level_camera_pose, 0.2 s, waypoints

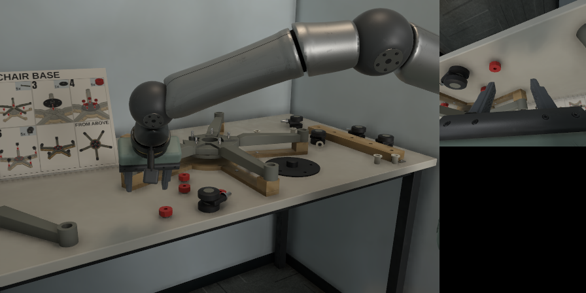R -145 331 797, -17 84 52, -97 -3 -26, 60. Camera 427, 0 30 95, 100 -1 0
R464583449483584552403497474060

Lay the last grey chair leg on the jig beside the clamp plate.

R442582434437567539442493419060
